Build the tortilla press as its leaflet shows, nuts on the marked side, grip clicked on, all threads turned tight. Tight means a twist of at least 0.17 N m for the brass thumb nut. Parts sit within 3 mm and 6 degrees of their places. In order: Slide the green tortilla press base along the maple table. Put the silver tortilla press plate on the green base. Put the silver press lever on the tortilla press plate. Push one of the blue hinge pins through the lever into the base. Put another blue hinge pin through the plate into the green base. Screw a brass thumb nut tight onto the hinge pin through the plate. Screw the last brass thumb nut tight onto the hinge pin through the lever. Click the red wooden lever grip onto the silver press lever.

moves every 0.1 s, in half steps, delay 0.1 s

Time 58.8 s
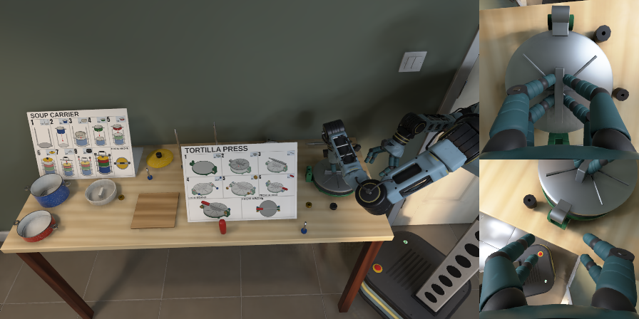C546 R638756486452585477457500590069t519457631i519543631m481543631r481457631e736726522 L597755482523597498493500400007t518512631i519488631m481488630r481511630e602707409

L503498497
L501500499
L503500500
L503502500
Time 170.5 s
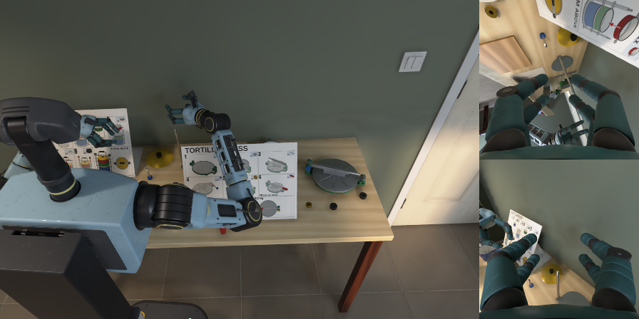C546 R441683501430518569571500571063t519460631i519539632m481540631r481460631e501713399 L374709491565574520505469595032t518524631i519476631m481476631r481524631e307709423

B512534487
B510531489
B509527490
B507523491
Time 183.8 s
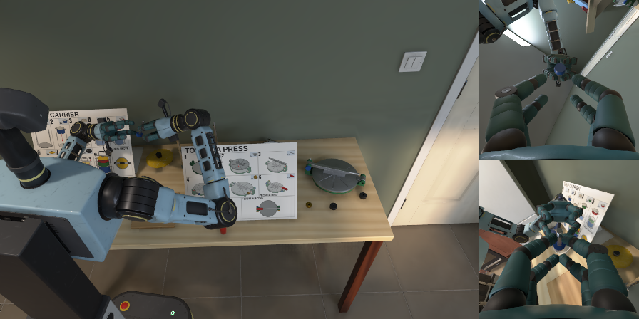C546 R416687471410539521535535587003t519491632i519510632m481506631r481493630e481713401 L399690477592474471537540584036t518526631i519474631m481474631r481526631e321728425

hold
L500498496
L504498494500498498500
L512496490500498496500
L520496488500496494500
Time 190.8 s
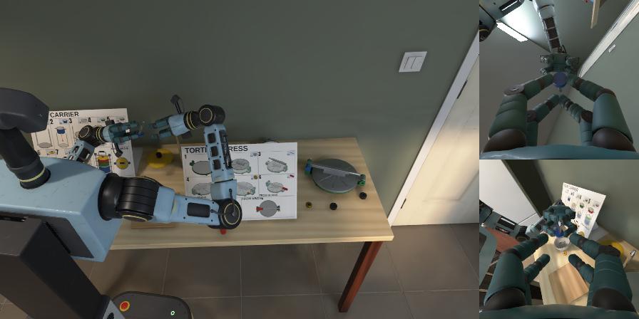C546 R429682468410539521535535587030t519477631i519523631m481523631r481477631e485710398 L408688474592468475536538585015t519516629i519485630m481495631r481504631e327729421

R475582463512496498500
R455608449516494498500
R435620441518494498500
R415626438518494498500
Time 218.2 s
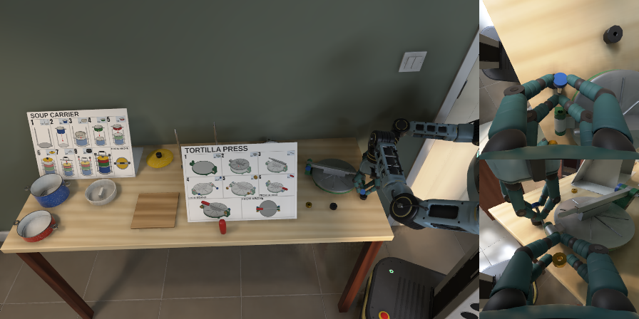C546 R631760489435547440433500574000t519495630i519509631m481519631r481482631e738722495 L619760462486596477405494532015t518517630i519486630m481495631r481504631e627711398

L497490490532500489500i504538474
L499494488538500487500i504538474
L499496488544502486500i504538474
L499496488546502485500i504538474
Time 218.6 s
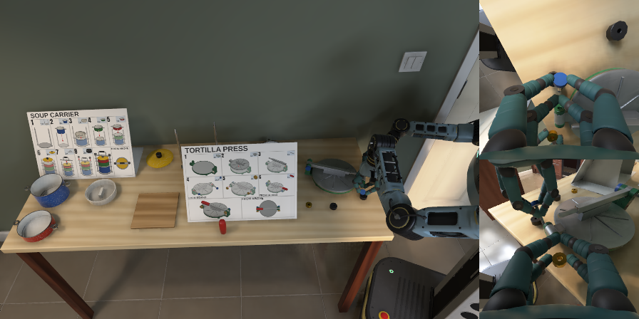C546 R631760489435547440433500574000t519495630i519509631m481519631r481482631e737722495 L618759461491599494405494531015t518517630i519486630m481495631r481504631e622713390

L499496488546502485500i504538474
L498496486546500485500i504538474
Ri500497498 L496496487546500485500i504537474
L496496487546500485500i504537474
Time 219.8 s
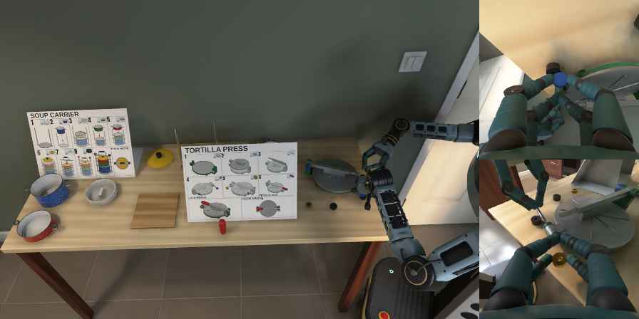C546 R631760489435547440433500574000t519496630i519509630m481519631r481482631e737722495 L618758458510585552404494528015t518517630i519486630m481495631r481504631e625723355

Li505537474
Li505537474
Li505537474
Li505537474
Li505537474
Ri500496499 Li505537474
Li505537474
Li505537474
Li505537474
Li505537474
Li505537474
L502502499504502499500i505537474
L502506499510502497500i505537474
L502510501517502495500i505537474
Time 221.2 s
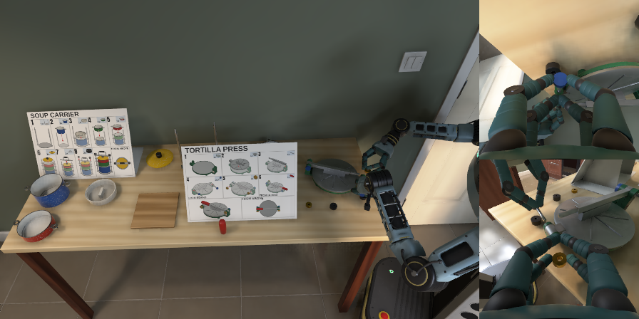C546 R631760489435547440433500574000t519495630i519509631m481519631r481482631e737722495 L618758458511584553404494529015t518517630i519486630m481495631r481504631e625723355

L501514502521502492500i505537474
L501512504521502492500i505537474
L501510504515500494500i505537474
L503506503510500497500i505537474
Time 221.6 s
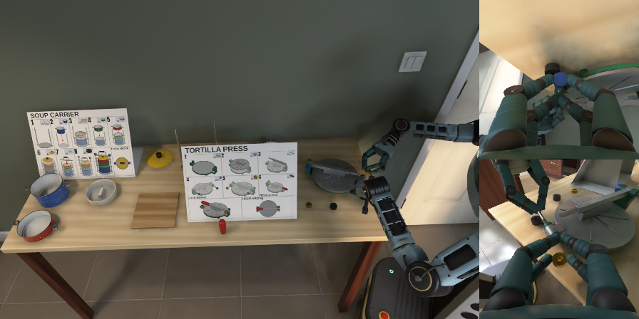C546 R631760489435547440433500574000t519495630i519509631m481519631r481482631e737722495 L618760459514578561405495529015t518517630i519486630m481495631r481504631e626724352

L503502503i505537474
Li505537474
Li505537474
L502498499i505537474
L504498499i505537474
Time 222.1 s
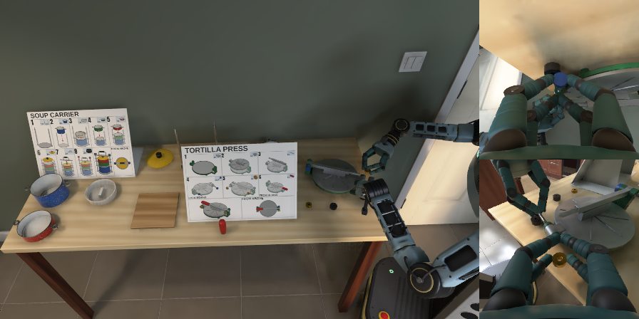C546 R631760489435547440433500574000t519495630i519509631m481519631r481482631e737722495 L618761460515576563404495529015t518517630i519486630m481495631r481504631e627725351

Li505537474
L504500499i505537474
L502502499i505537474
L501502502i505537474
Ri500497498 Li505537474
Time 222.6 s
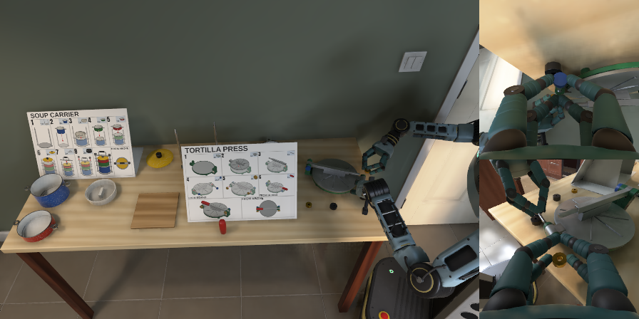C546 R631760489435547440433500574000t519495630i519509631m481519631r481482631e737722495 L618761460515576563404495529015t518517630i519486630m481495631r481504631e628725351

L498498501i505537474
L500496500i505537474
Ri500497499 Li505537474
L502496499i505537475
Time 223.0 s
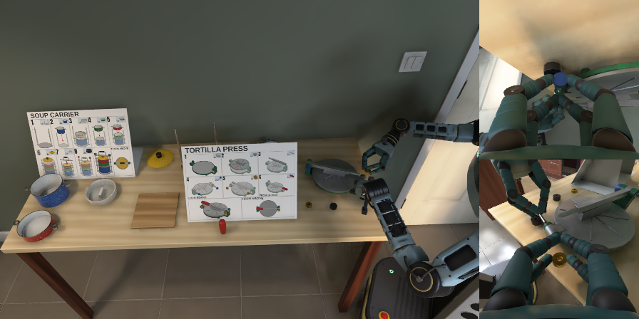C546 R631760489435547440433500574000t519496630i519509630m481519631r481482631e737722495 L618761461515576563404495529015t518517630i519486630m481495631r481504631e627725352

L504498499i505537475
Li505537475
L502500499i505537474
Li505537474
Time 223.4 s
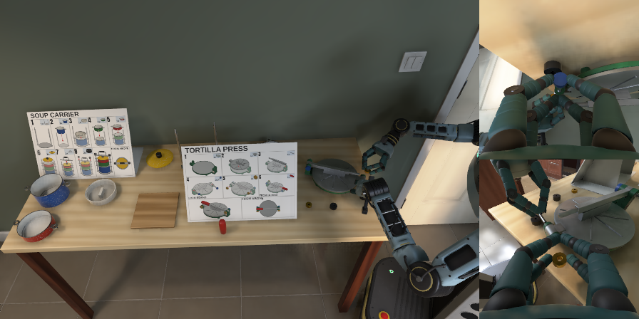C546 R631760489435547440433500574000t519496630i519509630m481519631r481482631e737722495 L618761461515576563404495529015t518517630i519486630m481495631r481504631e627725352

L500500500i505537475
L502498501i505537475
Li505537475
Li505537474
L502500499i505537475
L502500499i505537475
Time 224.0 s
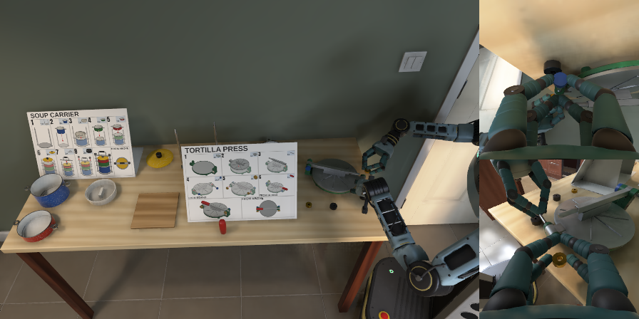C546 R631760489435547440433500574000t519496630i519509630m481519631r481482631e737722495 L619761462515576563404495529015t518517630i519486630m481495631r481504631e627725352

Ri500496499 Li505537475
L502498499i505537475
Li505537475
Li505537475
Li505537475
Li505537475
Li505537475
Li505537475
Li505537475
Li505537475
L500498500i505537475
Li505537475
Li505537475
L502498499i505537475
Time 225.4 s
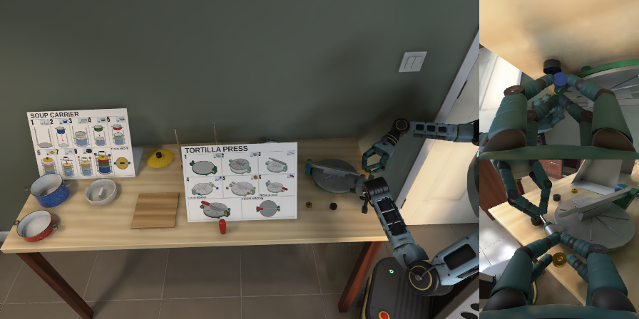C546 R631760489435547440433500574000t519495630i519509631m481519631r481482631e737722495 L619761462515576563404495529015t518517630i519486630m481495631r481504631e627725353

Li505537475
Li505537475
L502498499i505537475
Li505537475
L502500499i505537475
L504500499i505537475
Ri500497498 L502500501i505537475
Li505537475
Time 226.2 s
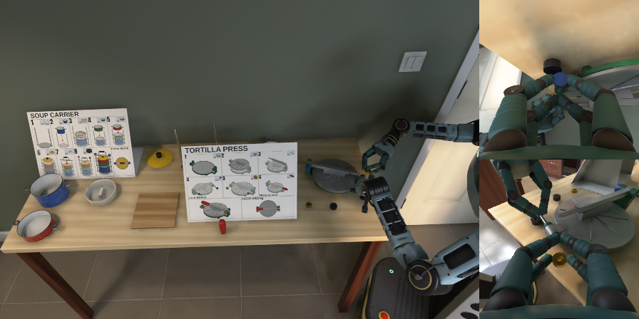C546 R631760489435547440433500574000t519495630i519509631m481519631r481482631e737722495 L619761462515576563404495529015t518517630i519486630m481495631r481504631e627725353

Li505537475
L498498501i505537475
Li505537475
L500498500i505537475
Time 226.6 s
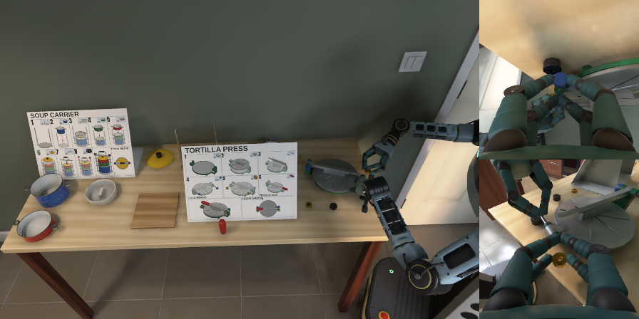C546 R631760489435547440433500574000t519496630i519509630m481519631r481482631e737722495 L619761463515576563404495529015t518517630i519486630m481495631r481504631e627725353

L502498499i505537475
L504498499i505537475
Li505537475
L502500499i505537475
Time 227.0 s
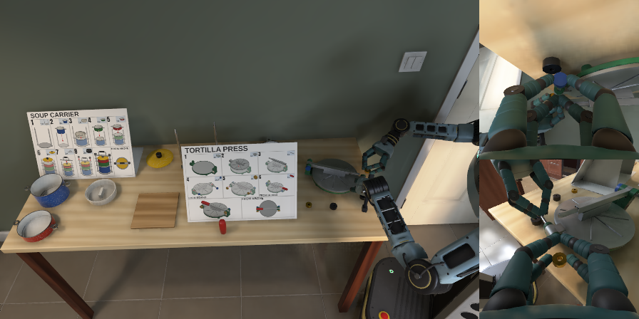C546 R631760489435547440433500574000t519496630i519509630m481519631r481482631e737722495 L619761463515576563404495529015t518517630i519486630m481495631r481504631e627725354

Lt499474486i505537475
L501500502i505537475
L502498501i505537475
Li505537475
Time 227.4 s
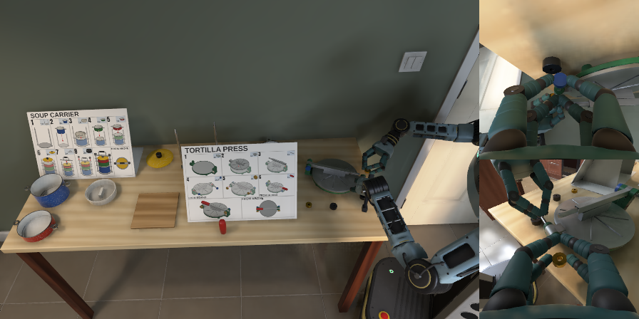C546 R631760489435547440433500574000t519496630i519509630m481519631r481482631e737722495 L619761463515576563404495529015t517517630i519486630m481495631r481504631e627725354

Lt501474487i505537475
L504500499i505537474
L502500499i505537474
Li505538475
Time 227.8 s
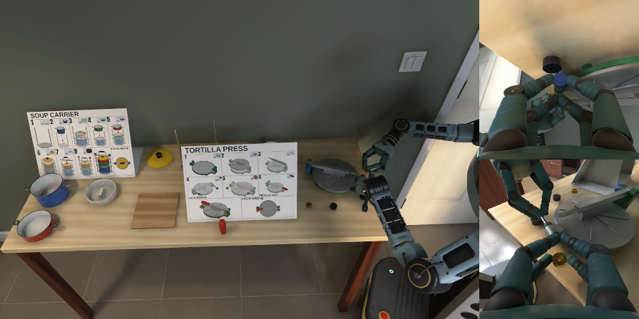C546 R631760489435547440433500574000t519496630i519509630m481519631r481482631e737722495 L619761464515576563404495529015t518517630i519486630m481495631r481504631e627725354

L502498499i505537475
Li505537475
Li505538474
Li505538474
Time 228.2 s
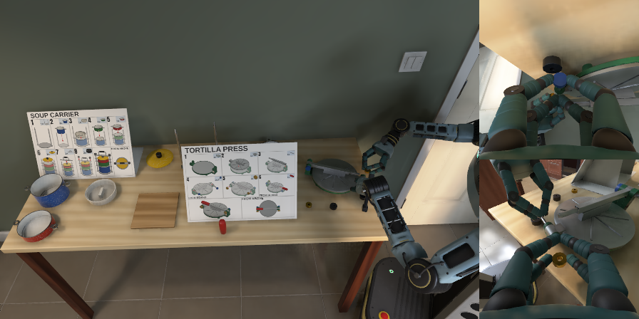C546 R631760489435547440433500574000t519496630i519509630m481519631r481482631e737722495 L619761464515576563404495529015t518517630i519486630m481495631r481504631e627725354

Li505538474
Li505538474
Li504538474
Li504538474
Li504538474
L501498502i504538474
L502498506i504538474
L502498508i504538474
L505498509i504538474
L507498510i504538474
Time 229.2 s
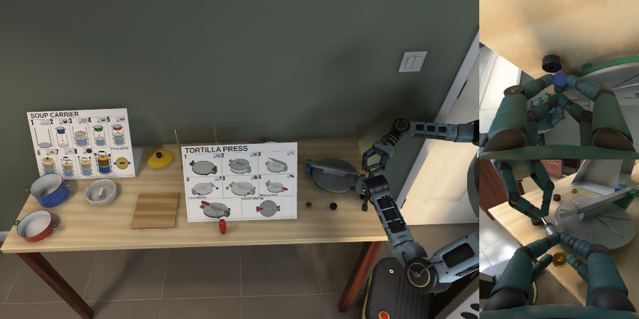C546 R631760489435547440433500574000t519496630i519509630m481519631r481482631e737722495 L619761464515576563404495529015t518517630i519486630m481495631r481504631e627725355

L507498510i504538474
L507500510502500501500i504538474
L505500511504500505500i504538474
L507500510506500513500i504538474
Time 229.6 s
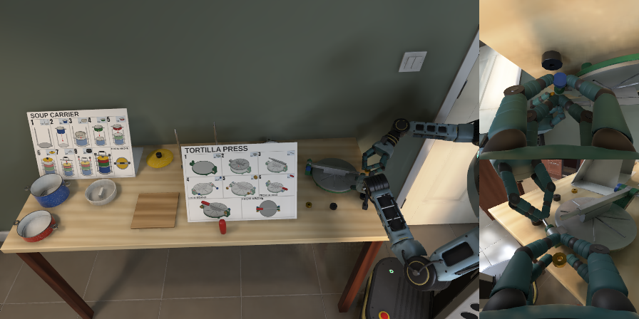C546 R631760489435547440433500574000t519496630i519509630m481519631r481482631e737722495 L620761466515576563404494529015t518517630i519486630m481495631r481504631e627725356

L510500507506500521500i504538474e516510498
Ri500496499 L510500506507500525500i504538474
L509498502506500521500i504538474
L504498501506500515500i504538474
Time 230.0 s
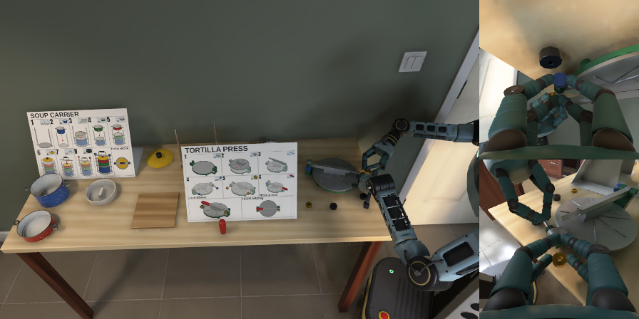C546 R631760489435547440433500574000t519496630i519509630m481519631r481482631e738722495 L621761468507575566406484529015t518517630i519486630m481495631r481504631e629726356

L504498501505500509500i504538474
L504500499i504538474
L506500498502500506500i504538474
L504500499502500506500i504538474
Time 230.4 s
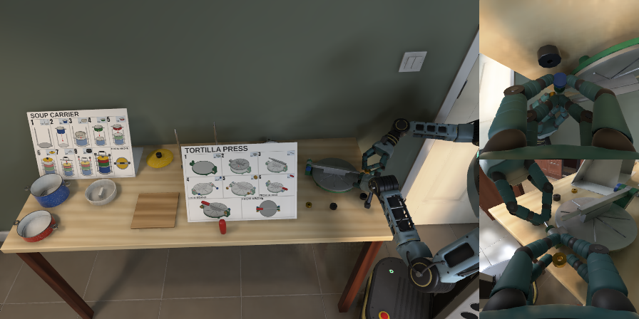C546 R631760489435547440433500574000t519495630i519509630m481519631r481482631e738722495 L621761468503574567407478528015t518517630i519486630m481495631r481504631e631727356

L502500499502500506500i504538474
L502500499502500506500i504538474
L500498500502500506500i504538474
L500498500502500506500i504538474
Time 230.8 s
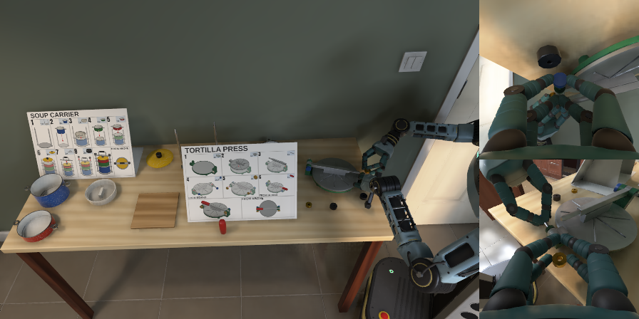C546 R631760489435547440433500574000t519495630i519509630m481519631r481482631e738722495 L622761468501574568407475528015t518517630i519486630m481495631r481504631e631727355

L502496499i504538474
L504498499504500505500i504538474
Li504538474
L506498498502500506500i504538474
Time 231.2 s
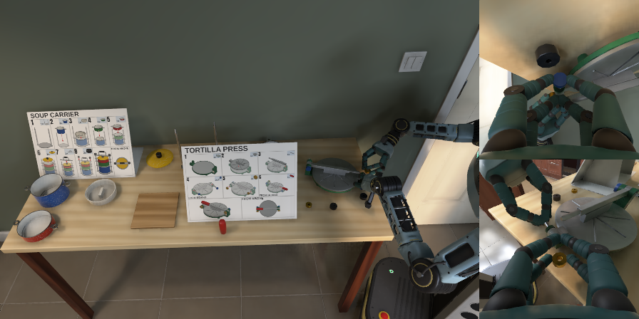C546 R631760489435547440433500574000t519495630i519509630m481519631r481482631e737722495 L622761468499573568408472528015t518517630i519486630m481495631r481504631e631727355

L504500499502500506500i504538474
L504500501503500510500i504538474
L505500503506500515500i504538474
Ri500497499 L507500504508500521500i504538474
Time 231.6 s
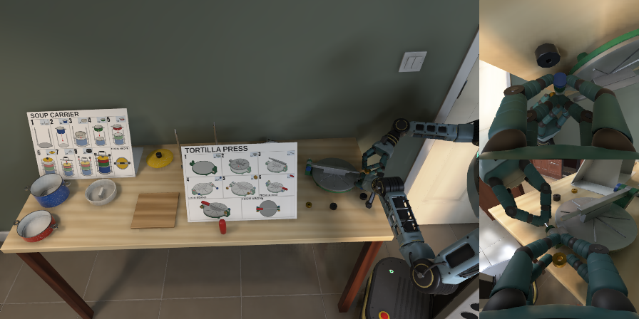C546 R631760489435547440433500574000t519495630i519509630m481519631r481482631e737722495 L622761469496572569409468528015t518517630i519486630m481495631r481504631e632728355

L510500506509500524500i504538474
L510502506507500525500i504538474
L510502506507500525500i504538474
L508502506507500523500i504538474
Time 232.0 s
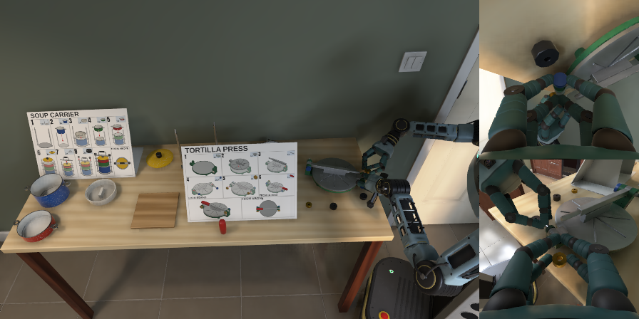C546 R631760489435547440433500574000t519496630i519509631m481519631r481482631e737722495 L623761470487568572414456526015t518517630i519486630m481495631r481504631e635729354

L508500508507500519500i504538474
L508500508506500515500i504538474
L508498508i504538474
L506498507i504538474
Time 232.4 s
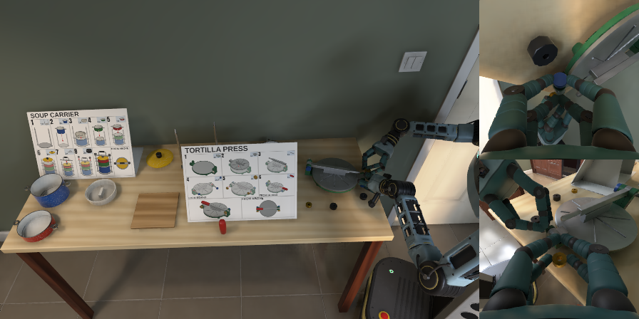C546 R631760489435547440433500574000t519496630i519509631m481519631r481482631e737722495 L624761471480564574419447524015t518517630i519486630m481495631r481504631e637730354

L504498505i504538474
L504498505i503538474
Li503538474
Li503538474
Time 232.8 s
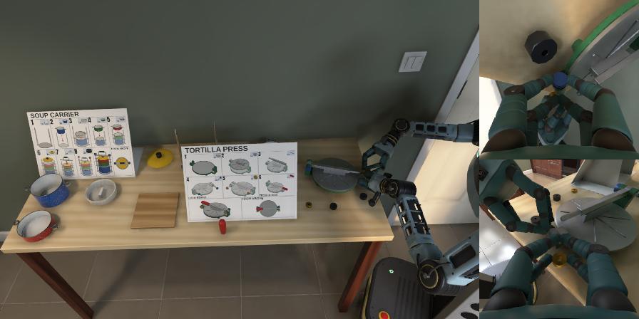C546 R631760489435547440433500574000t519496630i519509631m481519631r481482631e737722495 L624761473479563575420446524015t518517630i519486630m481495631r481504631e638730355

Li503538474
Li503538474
Li503538474
Li503538474
Li503538474
Li503538474
Li503538474
Li503538474
Li503538474
L501498498500498500500i503538474
L501498498500494500500i503538474
L501500498500492500500t500475487i503538473
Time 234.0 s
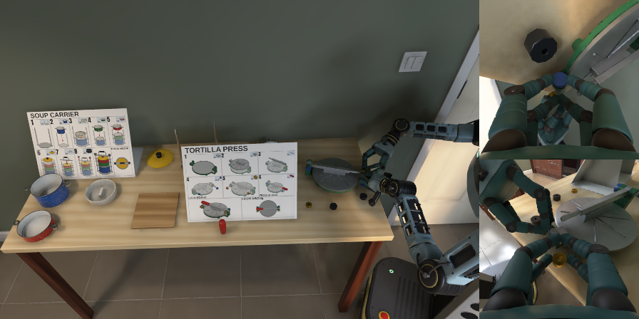C546 R631760489435547440433500574000t519496630i519509631m481519631r481482631e738722495 L624761473479563574419446524015t518517630i519486630m481495631r481504631e638730355

L503500497500490500500i503538473
L503500497501490502500i503538474
L501498498i503538474
Li503538474
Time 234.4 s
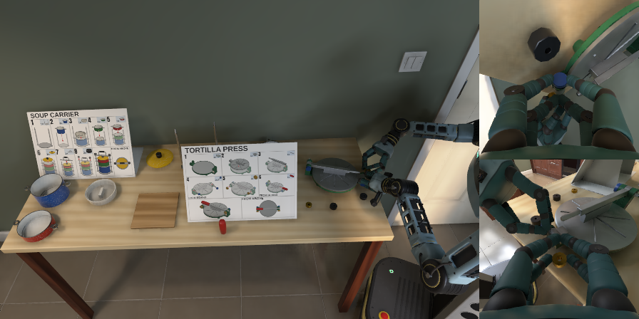C546 R631760489435547440433500574000t519496630i519509631m481519631r481482631e738722495 L624762473475563573418446520015t518517630i519486630m481495631r481504631e641731356

L499498498i503538473
Li503538473e509502502
L502498499i503538473
Li503538473
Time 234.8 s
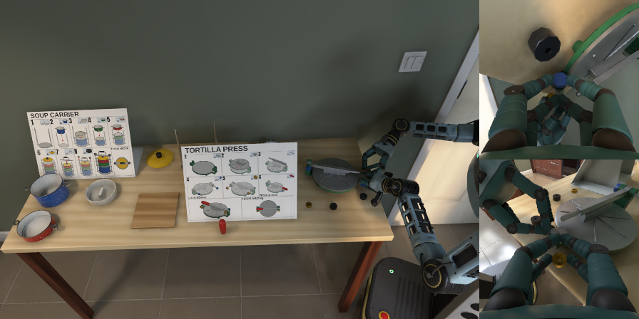C546 R631760489435547440433500574000t519496630i519509631m481519631r481482631e737722495 L624762473474563573418445519015t518517630i519486630m481495631r481504631e642731356

L504498499i503538473
Li503538473
L502500499i503538473
Li503538473
L500500500i503538473
L500498500i503538473
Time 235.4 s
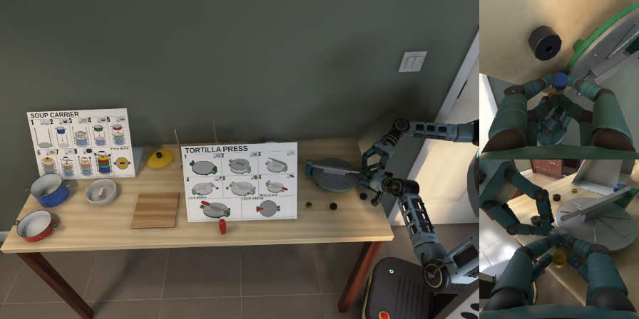C546 R631760489435547440433500574000t519496630i519509631m481519631r481482631e737722495 L625762473474563573418445519015t518517630i519486630m481495631r481504631e643732357

Li503538473
L500496500i503538473
L502496499i503538473
Li503538473
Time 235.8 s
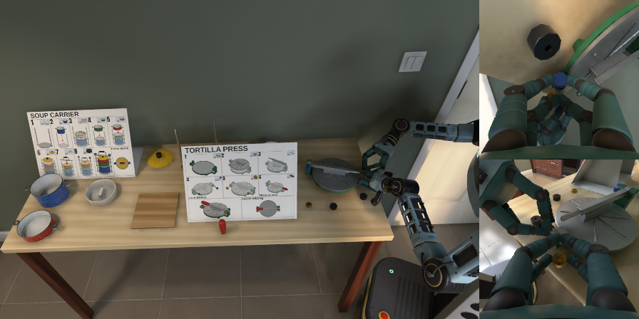C546 R631760489435547440433500574000t519496630i519509631m481519631r481482631e737722495 L624762474474563573418445519015t518517630i519486630m481495631r481504631e643732357

L504498499i503538473
Li503538473
L504500499i503538473
Ri500496498 L502500499i503538473
Li503538473
L500498500i503538473
Li503538473
Li503538473
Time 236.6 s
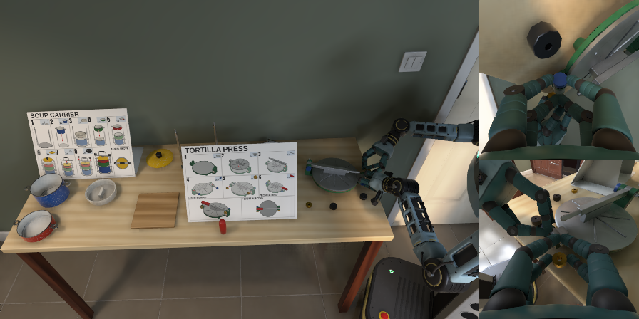C546 R631760489435547440433500574000t519495630i519508630m481519631r481482631e737722495 L625762474474563573418445519015t518517630i519486630m481495631r481504631e643732357

Li503538473
L501498498i503538473
Ri500497499 Li503538473
Li503538473
Li503538473
Li503538473
Li503538473
Li503538473
L502498499i503538473
L502498501i502538473
Li502538473
L502498501i502538473
